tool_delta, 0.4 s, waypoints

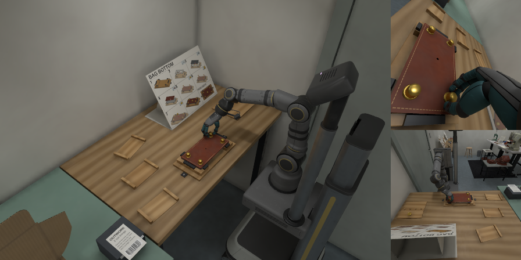R 84 952 1089, 2 100 1, -94 2 -35, 21, tips 13 23 104, 20 56 105, 5 56 105. Base. Camera 1006, 1 65 76, 100 -1 0

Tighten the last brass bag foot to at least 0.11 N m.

R499501498498499382499t500500500i500500500m500500500
